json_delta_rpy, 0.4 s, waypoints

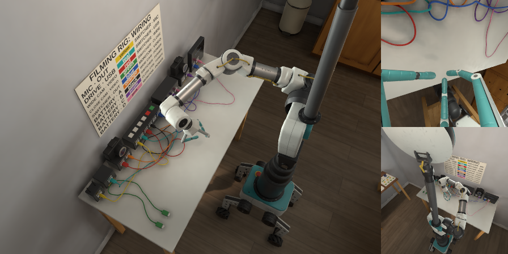R 432 117 96, -26 -41 -87, -46 -74 49, 23, tips 0 -29 167, 11 6 199, -11 6 199. Base. Camera 144 815 1367, 25 -47 -85, -88 -47 0

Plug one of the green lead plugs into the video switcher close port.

{"arm": {"position": {"x": 0.2, "y": 3.0, "z": -0.6}, "rotation": {"roll": -0.3, "pitch": 0.0, "yaw": 0.0}, "thumb": {"thumb_x": 0.0, "thumb_y": 0.0, "thumb_z": -0.1}, "index": {"index_x": -0.3, "index_y": 0.1, "index_z": 0.1}, "middle": {"middle_x": 0.1, "middle_y": -0.2, "middle_z": 0.2}}, "base": {"forward": 0.6, "left": 96.5, "turn_left": -0.1}}
